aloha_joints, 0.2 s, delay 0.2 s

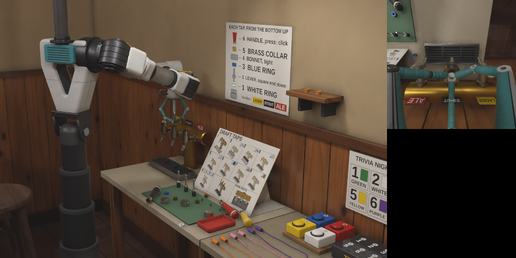R joints 63 24 -68 81 64 -96 22, 652 -118 233, 0 0 -100, 88 48 0, 16, tips 0 -14 167, 13 7 167, -12 7 167. Torso joints 528. Base. Camera -1595 -1310 882, 87 42 -25, 43 -90 0
[1.107, 0.416, -1.189, 1.408, 1.122, -1.671, 0.387, 0.09, 0.000, -0.014, 0.167, 0.013, 0.007, 0.167, -0.012, 0.007, 0.167, 0.528, 0.000, 0.000, 0.000]

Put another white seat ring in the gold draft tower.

[1.086, 0.411, -1.197, 1.390, 1.103, -1.641, 0.377, 0.00, 0.000, -0.012, 0.166, 0.010, 0.006, 0.166, -0.010, 0.006, 0.166, 0.528, 0.000, 0.000, 0.000]
